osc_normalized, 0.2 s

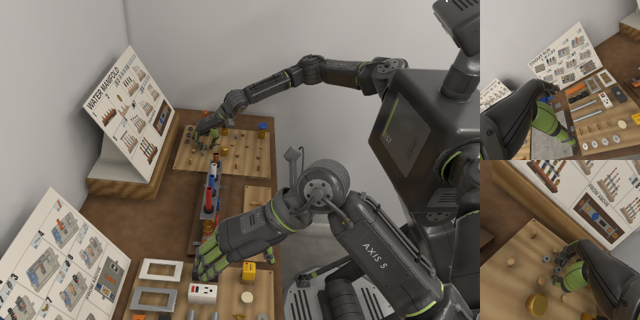R 564 -403 824, 0 0 -100, 99 -13 0, 24, tips 15 27 125, 24 66 126, 7 66 125, -10 40 66, -21 39 60. L 519 298 1113, 0 0 -100, -100 0 0, 96, tips 15 12 123, 21 -106 124, 4 -106 125, -13 -107 122, -28 -104 102. Base. Camera 584 650 1635, -11 -76 -64, -99 8 8

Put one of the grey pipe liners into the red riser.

[0.000, 0.001, -0.002, 0.000, 0.000, 0.000, 0.65, -0.001, 0.037, 0.000, 0.000, -0.033, 0.003, 0.000, -0.025, 0.006, 0.000, 0.000, 0.000, 0.000, 0.000, 0.000, 0.000, 0.000, 0.000, 0.000, 0.000, 0.000, -1.00, 0.000, 0.000, 0.000, 0.000, 0.000, 0.000, 0.000, 0.000, 0.000, 0.000, 0.000, 0.000, 0.000, 0.000, 0.000, 0.000, 0.000, 0.000]
